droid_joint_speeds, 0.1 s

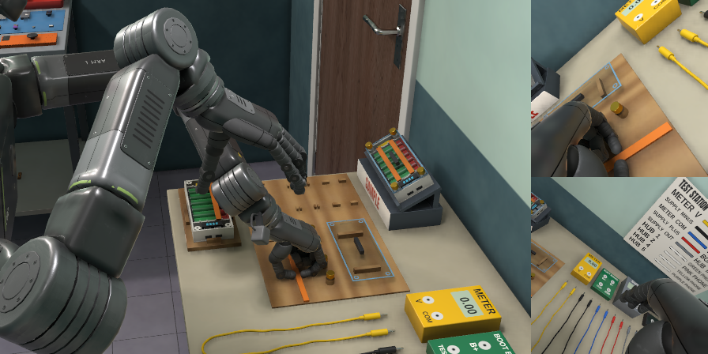R joints 126 56 -76 114 -91 99 -123, 434 -230 357, 0 0 -100, 100 0 0, 96, tips 15 -12 123, 21 106 124, 4 106 125, -13 107 122, -28 104 102. L joints 98 14 -112 89 50 -64 93, 563 1 -4, 0 0 -100, -100 0 0, 0, tips 18 -34 106, 19 -57 107, 6 -43 74, -10 -40 66, -22 -39 60. Torso joints 217. Base. Camera 300 -1028 856, 16 84 -52, 98 -19 0

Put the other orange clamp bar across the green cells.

[0.00, 0.00, 0.00, 0.00, 0.00, 0.00, 0.00, 0.00, 0.000, 0.000, 0.000, 0.000, 0.000, 0.000, 0.000, 0.000, 0.000, 0.000, 0.000, 0.000, 0.000, 0.000, 0.000, 0.00, 0.00, 0.00, 0.00, 0.00, 0.00, 0.00, 1.00, 0.000, 0.000, 0.000, -0.002, -0.001, -0.015, 0.001, 0.000, -0.012, 0.000, 0.000, 0.000, 0.000, 0.000, 0.000, 0.000, 0.000, 0.000, 0.00]
